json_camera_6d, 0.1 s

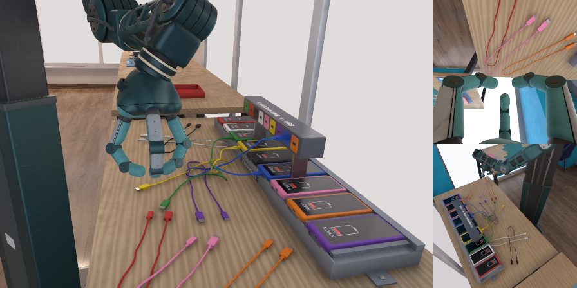R -94 50 496, 6 100 3, 97 -5 -23, 28, tips 0 -22 136, 19 11 137, -19 11 136. Base. Camera 412, 4 -93 -36
{"arm": {"position": [-0.094, 0.050, 0.496], "rotation": [0.230, -0.047, 0.972, 0.971, -0.052, -0.232], "gripper": 0.028, "thumb": [0.000, -0.022, 0.136], "index": [0.019, 0.011, 0.137], "middle": [-0.019, 0.011, 0.136]}, "base": [0.000, 0.000, 0.000]}

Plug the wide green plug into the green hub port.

{"arm": {"position": [-0.093, 0.050, 0.496], "rotation": [0.230, -0.047, 0.972, 0.971, -0.051, -0.232], "gripper": 0.027, "thumb": [0.000, -0.022, 0.136], "index": [0.019, 0.011, 0.137], "middle": [-0.019, 0.011, 0.136]}, "base": [0.000, 0.000, 0.114]}
